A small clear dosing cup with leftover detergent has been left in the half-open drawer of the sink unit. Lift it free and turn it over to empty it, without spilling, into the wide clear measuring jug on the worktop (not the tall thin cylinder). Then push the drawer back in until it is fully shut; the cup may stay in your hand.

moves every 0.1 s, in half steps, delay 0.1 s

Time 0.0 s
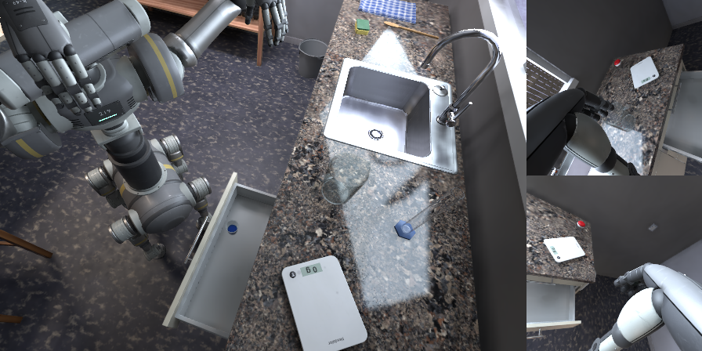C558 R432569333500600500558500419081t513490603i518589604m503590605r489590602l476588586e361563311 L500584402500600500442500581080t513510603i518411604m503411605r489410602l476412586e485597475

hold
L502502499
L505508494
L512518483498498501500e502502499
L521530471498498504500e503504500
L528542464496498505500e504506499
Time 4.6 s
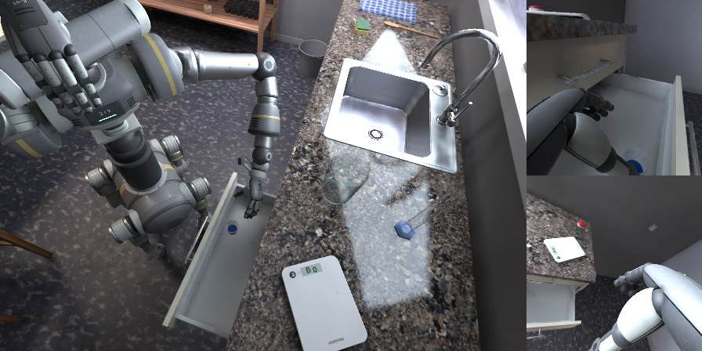C558 R432569333500600500558500419081t513490603i518589604m503590605r489590602l476588586e361563311 L490729355438570465458509590080t513510603i518411604m503410605r489410602l476412586e506650447

L495546474505508504500
L497524487
L499508496
hold
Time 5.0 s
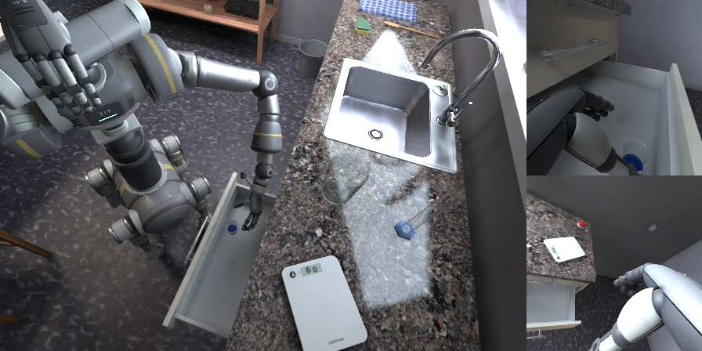C558 R432569333500600500558500419081t513490603i518589604m503590605r489590602l476588586e361563311 L489738351435570470463506593080t513510603i518411604m503410605r489410602l476412586e507655440

hold
L495510496501502502500t500499500i500501500m500501500r500501500
L490524493502504503500t500496501i500504501m500504500r500504500l500503502
L480542487504506505500i500505501m500505500r500505500
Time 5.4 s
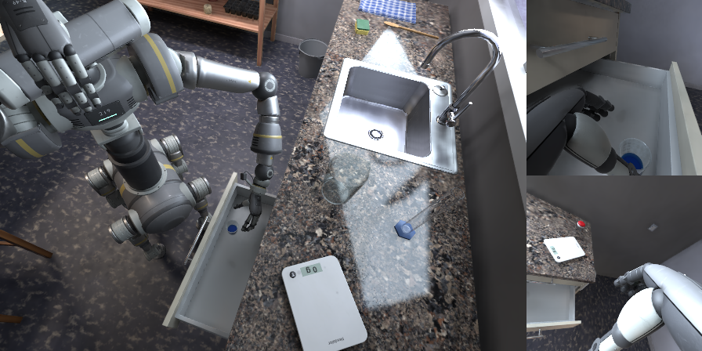C558 R432569333500600500558500419081t513490603i518589604m503590605r489590602l476588586e361563311 L488740350434569471464504593080t513509604i518413605m503412605r489411602l476413586e507656438

L475554487504506505500t500494501i500507501m500505500r500505500l500503502
L473556485504506505500t500493500i500506500m500505500r500505500l500504502
L477548487504506505500t500494500i500505500m500505500r500505500l500504502
L481538492502506503500t500495500i500504500m500505500r500505500
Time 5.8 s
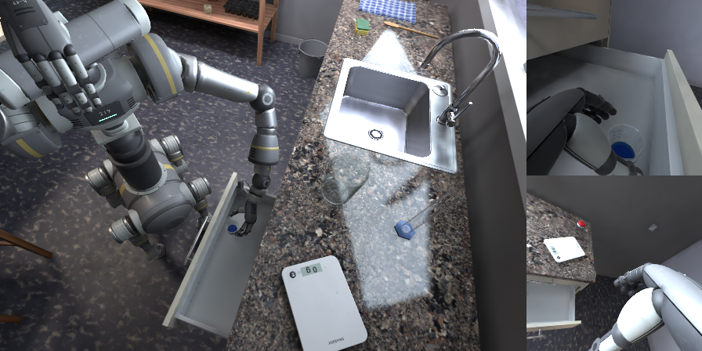C558 R432569333500600500558500419081t513490603i518589604m503590605r489590602l476588586e361563311 L483751347430567476468501595069t513501604i518421605m503418605r490418602l476418589e505664430

L488528494501504502500t500494500i500505500m500505500r500505500l500503501
L493516498t500494500m500505500r500505500l500503501
Lt500495500i500504500m500505500r500505500
L500500500t500495500i500505500m500505500r500505500l500503501
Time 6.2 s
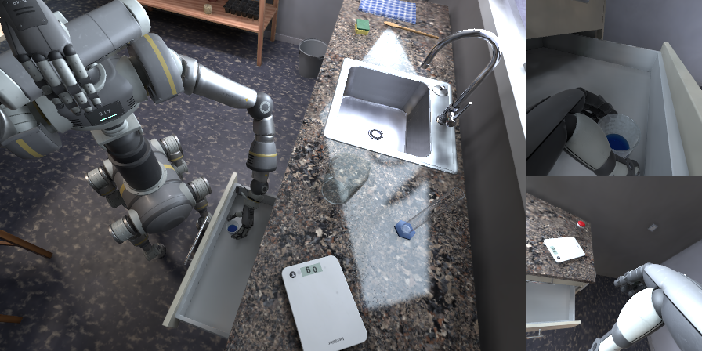C558 R432569333500600500558500419081t513490603i518589604m503590605r489590602l476588586e361563311 L481755347429567478470500595057t513495604i518426605m504424605r490424602l477421590e504667427

Lt500495500i500505500m500505500r500505500l500506502
Lt500495500i500505500m500505500r500505500l500509501
Lt500496500i500505500m500505500r500505500
Lt500496500i500505500m500505500r500505500l500505500
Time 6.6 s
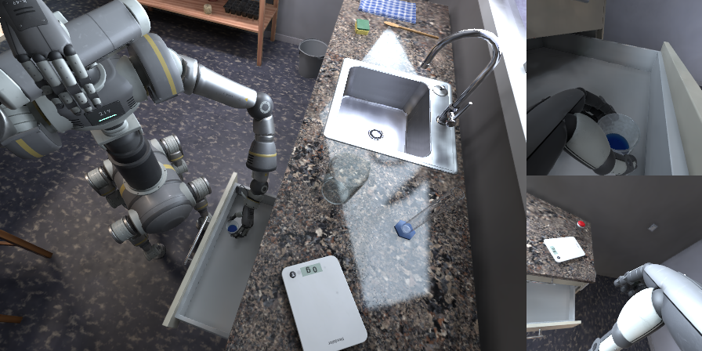C558 R432569333500600500558500419081t513490603i518589604m503590605r489590602l476588586e361563311 L481755347429567478470500595046t513490604i518432605m504431605r490430602l477430592e504667427

Lt500496500i500505500m500505500r500505500l500505500
Lt500501500i500500499m500505500r500505500l500506500
Lt500498500i500501500m499500500r500505500
Lt500492500i500503500m500500499
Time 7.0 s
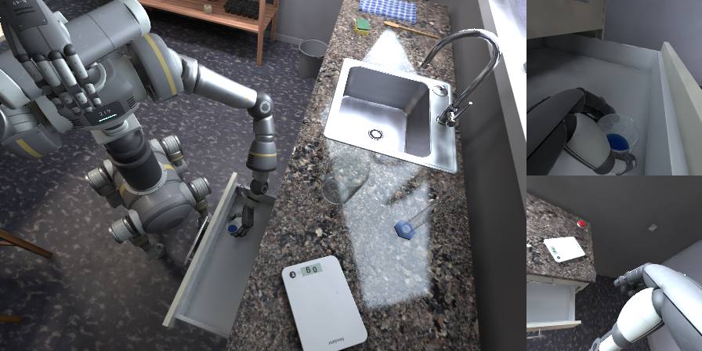C558 R432569333500600500558500419081t513490603i518589604m503590605r489590602l476588586e361563311 L481755347429567478470500595044t513490605i518434605m503434605r490437602l477436591e504667427

Lt501486498i500506499m500501499
Li500506499
Lt500488498i500508499m500504500r500502500l500501500
L500498500m500505499l500502500
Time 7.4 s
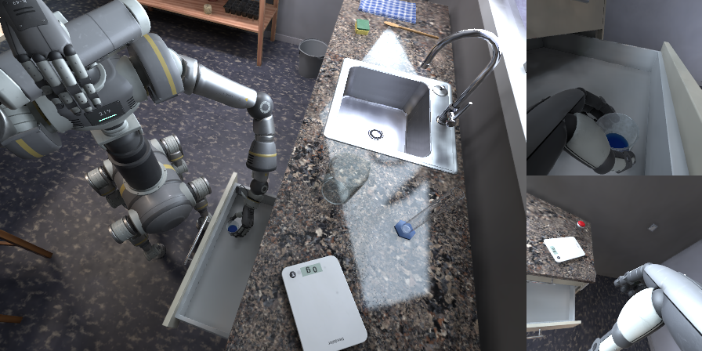C558 R432569333500600500558500419081t513490603i518589604m503590605r489590602l476588586e361563311 L481755347429567478470500595040t513487604i518434605m503433605r490437602l477437591e504667427

L504488499r500503499
L506472498500496497500m500504499
L508448497502492496500
L509426495502490493500
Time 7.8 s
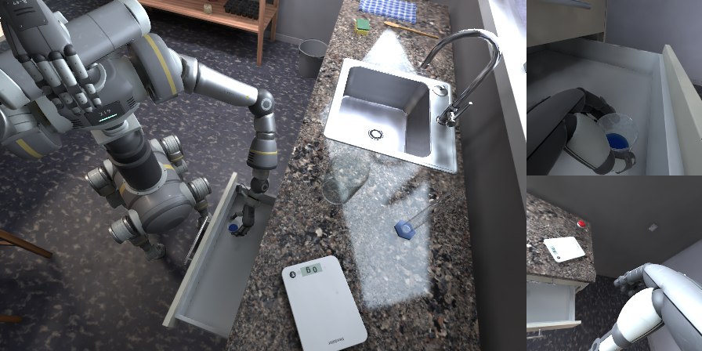C558 R432569333500600500558500419081t513490603i518589604m503590605r489590602l476588586e361563311 L482749346431568476467500594040t513487604i518435605m503434605r489438602l477439591e506663430

L512408496502488493500
L512398496502484496500
L512392499502480499500
L512392499500478500500
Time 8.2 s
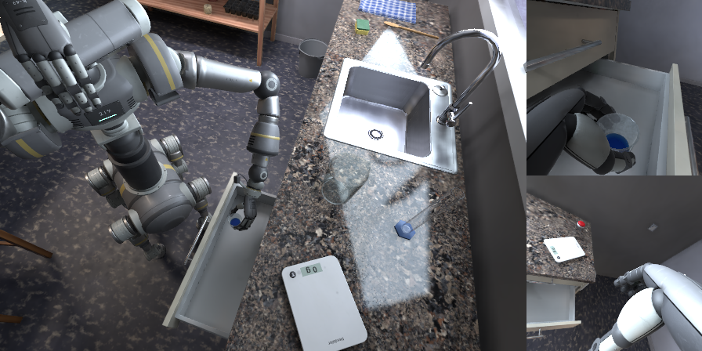C558 R432569333500600500558500419081t513490603i518589604m503590605r489590602l476588586e361563311 L485728345437571470456500590040t513487604i518435605m503434605r489438602l477439591e509648439

L513392500501474502500
L516392501500472503500
L521394501498472501500
L525396503500470500500
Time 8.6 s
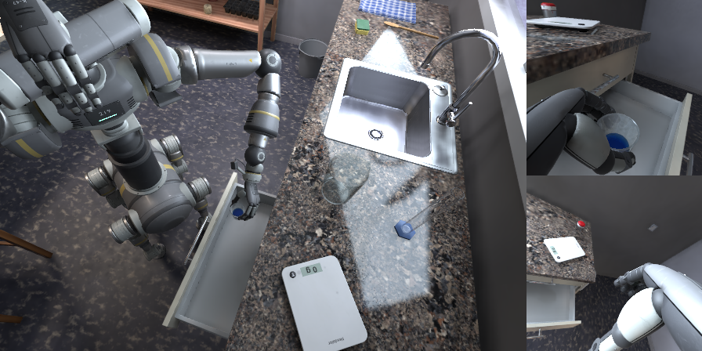C558 R432569333500600500558500419081t513490603i518589604m503590605r489590602l476588586e361563311 L488705345444571457439499579040t513487604i518435605m503434605r489438602l477439591e508636450

L532398506500470500500
L537400509499470498500
L547404512499470498500
L554408514502470499500
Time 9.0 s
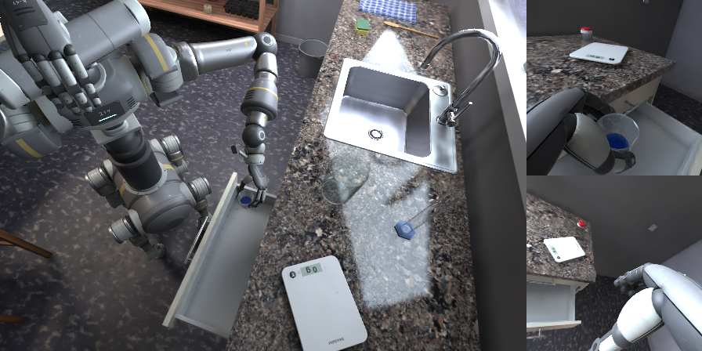C558 R432569333500600500558500419081t513490603i518589604m503590605r489590602l476588586e361563311 L497684346455571445423500564040t513487604i518435605m503434605r489438602l477439591e503631461

L562414515502470499500
L567418514500472500500
L572420515498474501500
L573422517498474501500
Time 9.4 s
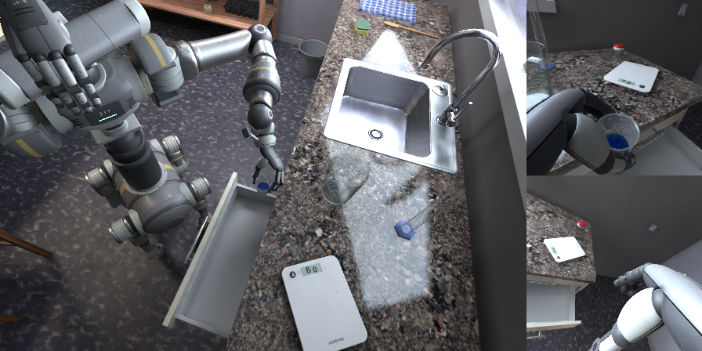C558 R432569333500600500558500419081t513490603i518589604m503590605r489590602l476588586e361563311 L511666349467571438411500546040t513487604i518435605m503434605r489438602l477439591e500629466

L576426520498476501500
L577428521498476501500t499488498m501503500r500501500
L581432523498478501500
L584436524500478500500
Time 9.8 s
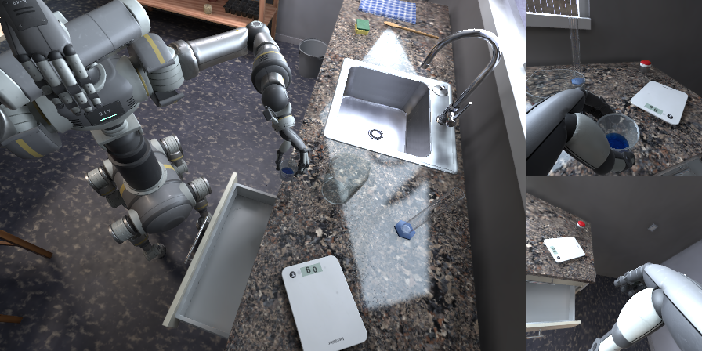C558 R432569333500600500558500419081t513490603i518589604m503590605r489590602l476588586e361563311 L528651354478570432405499530040t512487604i518435605m504434605r489438602l477439591e499628468

L588444526503478498500
L591452526506478495500
L595464528511480494500
L598472528517480492500
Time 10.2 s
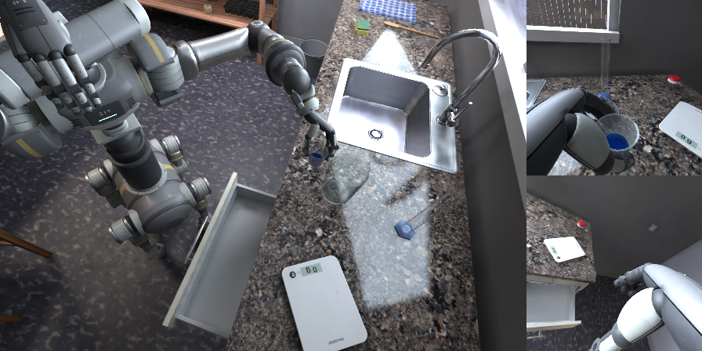C558 R432569333500600500558500419081t513490603i518589604m503590605r489590602l476588586e361563311 L548640359490573433401500515040t512487604i518435605m504434605r489438602l477439591e501627465

L592482528524480492500
L584492524530482490500
L566500517534486489500
L550502512534490489500
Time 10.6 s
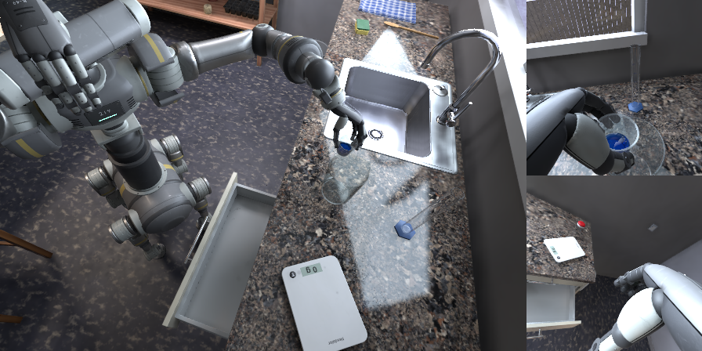C558 R432569333500600500558500419081t513490603i518589604m503590605r489590602l476588586e361563311 L566638365503586449400506503040t512487604i518435605m504434605r489438602l477439591e506625456

L535504506531492491500t501488499i499507499m500504499r501502500e516484465
L521504501527494492500
L512502499521498494500
L504504499515500496500
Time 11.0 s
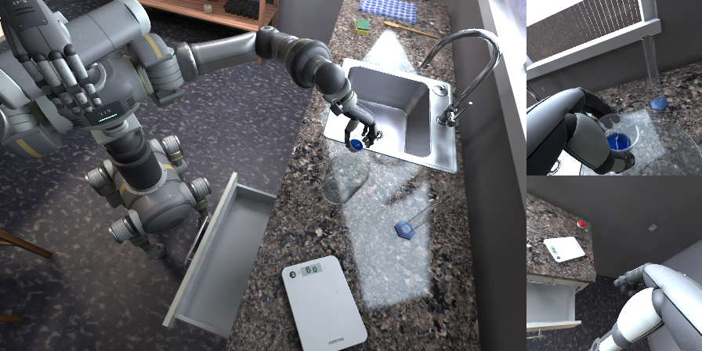C558 R432569333500600500558500419081t513490603i518589604m503590605r489590602l476588586e361563311 L572639366510594467401511501040t512487605i517435605m504434605r490438602l477439591e508622450

hold
L500500500
L500500500
hold
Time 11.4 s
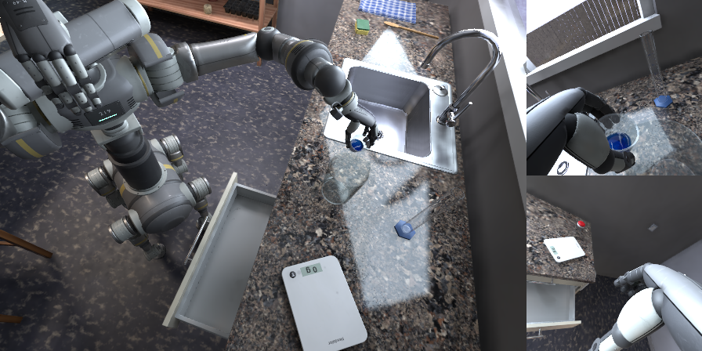C558 R432569333500600500558500419081t513490603i518589604m503590605r489590602l476588586e361563311 L572640366511595470401512501040t512487605i517435605m504434605r490438602l477439591e509622449

R502502499 L500500500502498499500
R502514493505498496500 L502500499506498498500
R502532483510494493500 L503502498513500497500
R504558469516492488500 L502502496522500496500t502488498
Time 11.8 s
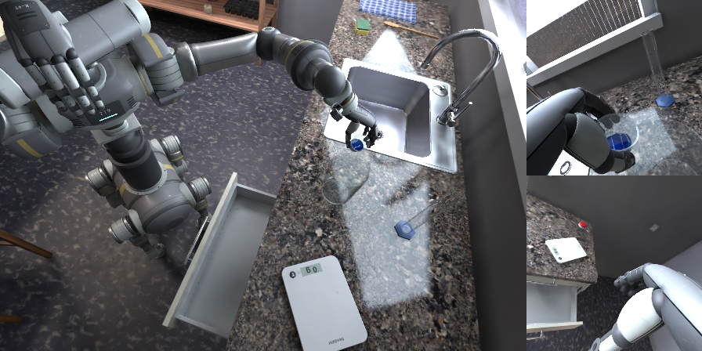C558 R432572332502600503560501420081t513490603i518589604m503590605r489590602l476588586e360566308 L572640366512596474401513501040t512487605i517435605m504434605r490438602l477439591e509621447

R507580460521490484500 L499502496528498494500
R504594456522490483500 L498502491534498492500
R501600456524492482500e450586435 L498504491538498491500
R498604458525494483500 L497504490538500491500
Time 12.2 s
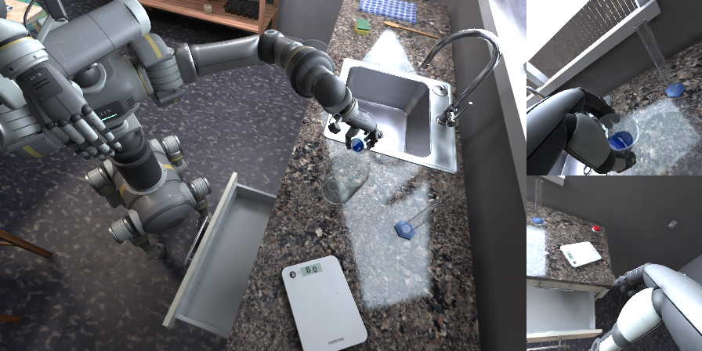C558 R434591324514597519565506425081t513490603i518589604m503590605r489590602l476588586e352582293 L572641365518598498402518504040t514487604i517435605m504434605r490438602l477439591e511619440

R497606460525496486500 L494504489537500492500
R497606460525496486500 L496504488537500492500
R497606460525496486500 L497504487538500491500
R494608462525498486500e437590480 L496504488538500491500t499488498r500502500
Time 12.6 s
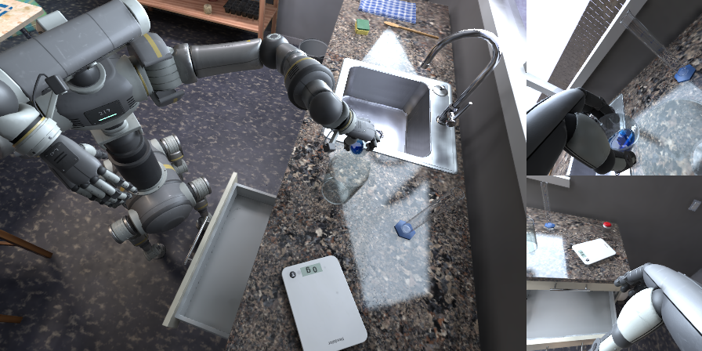C558 R433614316523590537569512428081t513490603i518589604m503590605r489590602l476588586e340603284 L572641364524594524403523510040t514487604i517435605m504434605r490438602l477439591e513617431

R492608466525498486500e433584491 L496504488537500492500
R491608469525498486500 L496504488537500492500
R490608470525500486500 L497504487537500492500
R488610471523502484500 L499506488540498492500
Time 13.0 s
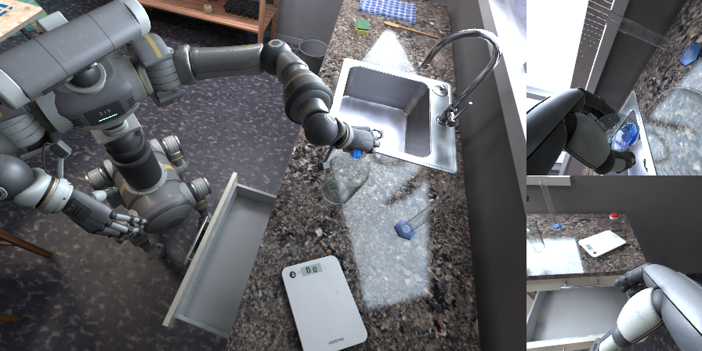C558 R432636309532579553571517432081t513490603i518589604m503590605r489590602l476588586e327621284 L571642362530582549405525516040t513487604i517435605m504434605r490438603l477439591e513616421

R488610474523502484500 L499506488538496494500e498490451
R487610477522502486500 L497504487537496492500e496490452
R485612481521504484500 L497502487537496492500e495492454
R485612487521506484500 L497504490538496494500
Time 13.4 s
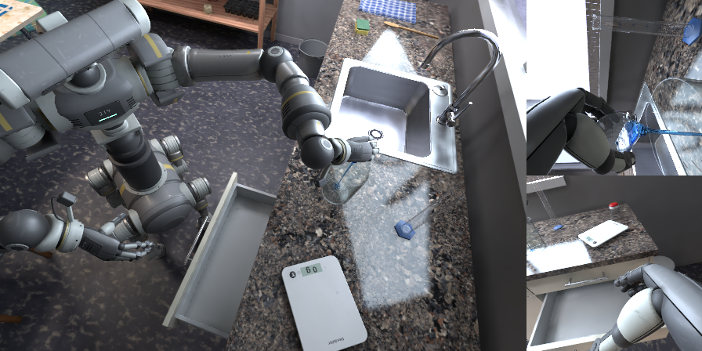C558 R429660305541565564572520433081t513490603i518589604m503590605r489590602l476588586e315634288 L571642360532564570406526521040t513487604i517435605m504434605r490438603l477439591e513614411

R486612488519508483500 L499504488538494494500
R485612491518510484500e475538520 L499504488538494494500
R484614495518510484500e481536517 L499504488536492495500
R483612498515514483500 L499504488536492495500
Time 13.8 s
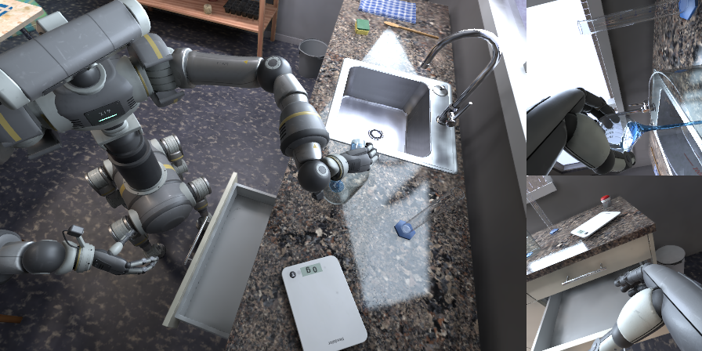C558 R426683304552550569570521432081t513490603i518589604m503590605r489590602l476588586e309643293 L570642358531540586406524523040t513487604i517435605m504434605r490438603l477439591e511615400

R484612499513518485500 L499506488536492495500
R486612505512520486500 L500508490538492496500
R487612510512520486500e510550510 L501506489538492496500
R491610515510524487500e517552509 L501506489538492496500
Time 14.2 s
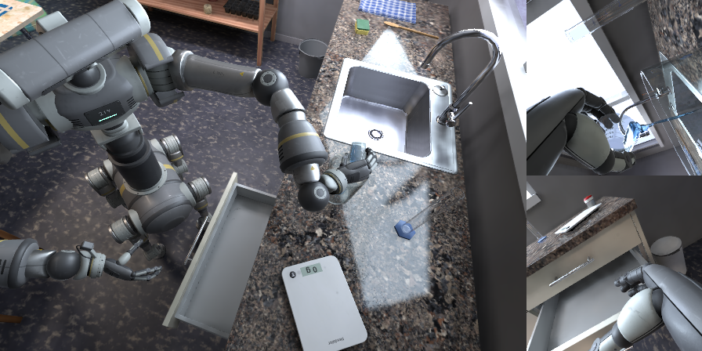C558 R424707305566537565563520425081t513490603i518589604m503590605r489590602l476588586e309654296 L570643357527514595405521523040t513487604i517435605m504434605r490438603l477439591e508618390

R495610514509528488500e524562514 L500506490536490498500
R501612514508530491500e525578526 L500506490534490499500
R509610518505530491500 L500502490533492500500r500503499
R521602517504530492500 L501502492526494500500
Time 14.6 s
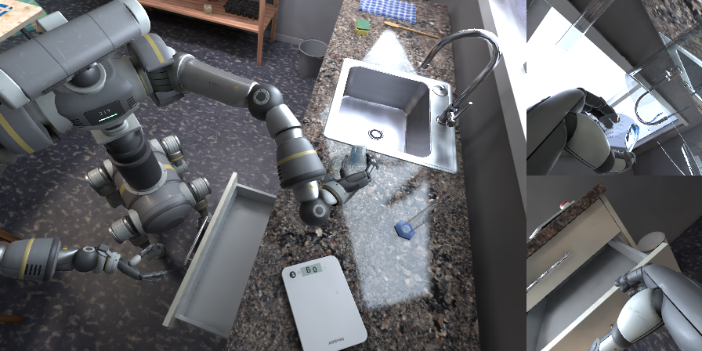C558 R425730308581528551547520414081t513490603i518589604m503590605r489590602l476588586e315669300 L570643354520488597404516522040t513487604i517435605m504434605r490438602l477439591e505623382

R529590515502528493500 L499502496516496501500
R529566511501522494500 L499502498507498500500
R523544507500516497500 L500500500503500500500
R514520502
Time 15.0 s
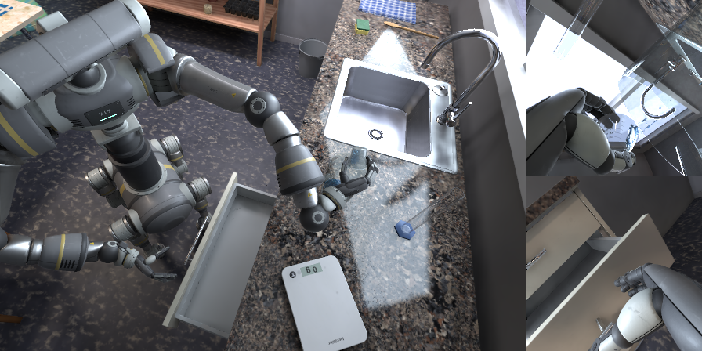C558 R430745309590524538533520408081t513490603i518589604m503590605r489590602l476588586e324683307 L570643354518481596403514521040t513487604i517435605m504434605r489439602l477439591e504625380

hold
R499500498
hold
Lt499488498i500507499m500503500
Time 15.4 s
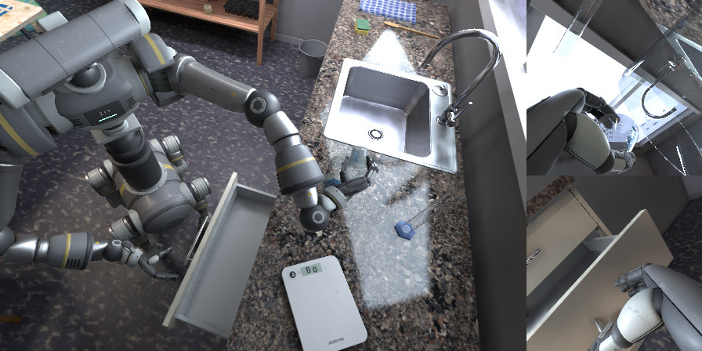C558 R431745309590524537533520408081t513490603i518589604m503590605r489590602l476588586e324684307 L570643354518481596403514521040t513487604i517435605m504434605r489439602l477439591e504625380

hold
R500500500
L500498500
R500498500
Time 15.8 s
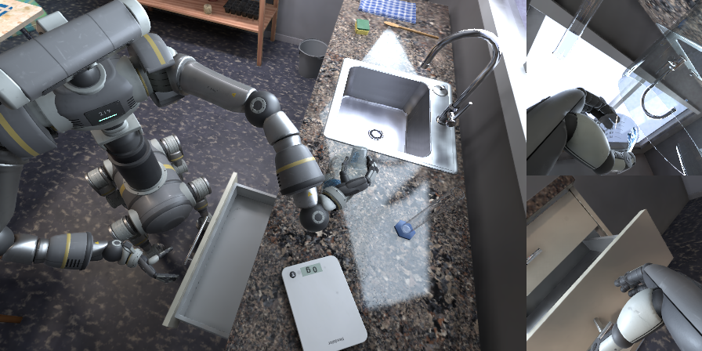C558 R431745309590524537533520408081t513490603i518589604m503590605r489590602l476588586e324683307 L570643354518481596403514521040t513487604i517435605m504434606r489439602l477439591e504625380

Re498504491 Le508496504
Re496508488 L500498500e515496506
R502500499500502500500e493512488 Le519498508
R503496498e493512488 L500496500e515488503
